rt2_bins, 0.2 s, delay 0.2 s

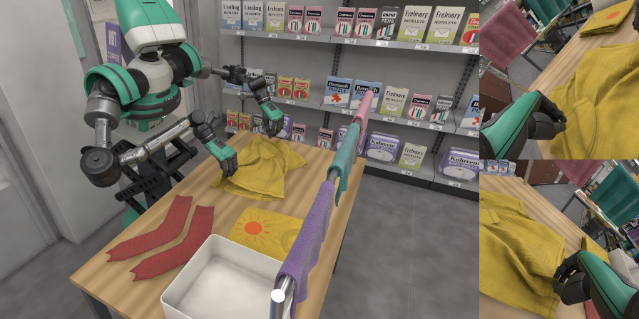R 479 -122 62, 1 0 -100, 100 0 1, 0, tips 17 43 121, 21 58 124, 4 58 124, -12 56 122, -28 58 109. L 529 172 84, 0 0 -100, -94 35 1, 0, tips 14 -42 125, 22 -52 126, 4 -50 126, -13 -51 122, -28 -53 109. Base. Camera 919 -850 666, -39 74 -55, 89 46 -2

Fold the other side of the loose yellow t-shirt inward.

0 128 128 128 128 128 128 255 128 128 128 128 128 128 128 128 128 128 128 128 128 128 128 128 128 128 128 128 128 255 129 128 128 128 128 128 128 128 128 128 128 128 128 128 128 128 128 128
